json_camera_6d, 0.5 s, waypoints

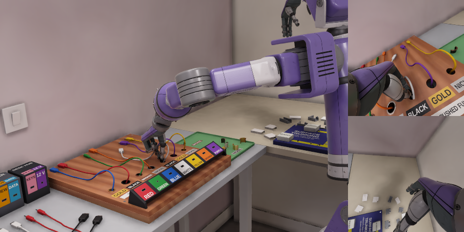R 529 -391 1909, 14 97 -19, -19 21 96, 96, tips 15 -12 123, 21 106 124, 4 106 125, -13 107 122. L -53 146 1536, 22 93 30, 78 2 -63, 0, tips 15 -38 124, 17 -51 126, 7 -44 66, -10 -42 59. Base. Camera 645, -5 -96 -29
{"right": {"position": [0.529, -0.391, 1.909], "rotation": [-0.972, 0.093, -0.217, -0.194, 0.214, 0.957], "gripper": 0.096, "thumb": [0.015, -0.012, 0.123], "index": [0.021, 0.106, 0.124], "middle": [0.004, 0.106, 0.125], "ring": [-0.013, 0.107, 0.122]}, "left": {"position": [-0.053, 0.146, 1.536], "rotation": [0.588, -0.368, 0.720, 0.779, 0.019, -0.627], "gripper": 0.000, "thumb": [0.015, -0.038, 0.124], "index": [0.017, -0.051, 0.126], "middle": [0.007, -0.044, 0.066], "ring": [-0.010, -0.042, 0.059]}, "base": [0.000, 0.000, 0.000]}

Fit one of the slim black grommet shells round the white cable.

{"right": {"position": [0.529, -0.391, 1.909], "rotation": [-0.972, 0.093, -0.217, -0.194, 0.214, 0.957], "gripper": 0.096, "thumb": [0.015, -0.012, 0.123], "index": [0.021, 0.106, 0.124], "middle": [0.004, 0.106, 0.125], "ring": [-0.013, 0.107, 0.122]}, "left": {"position": [-0.051, 0.148, 1.539], "rotation": [0.594, -0.291, 0.750, 0.793, 0.053, -0.607], "gripper": 0.000, "thumb": [0.015, -0.043, 0.123], "index": [0.018, -0.046, 0.124], "middle": [0.007, -0.044, 0.066], "ring": [-0.010, -0.042, 0.059]}, "base": [0.000, 0.000, 0.000]}
